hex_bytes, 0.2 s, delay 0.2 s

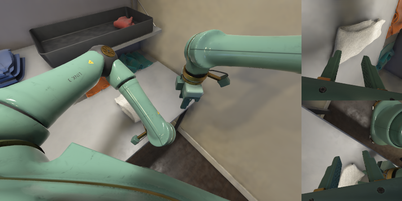R 127 350 249, 0 100 0, -7 0 -100, 41. L -44 489 251, -38 68 63, -34 -74 58, 39. Base. Head 17 54. Camera 565, 0 81 58, 100 0 0

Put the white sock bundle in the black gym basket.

800800800800800800A1085C8DF7CD95B8157F182A800800800800800
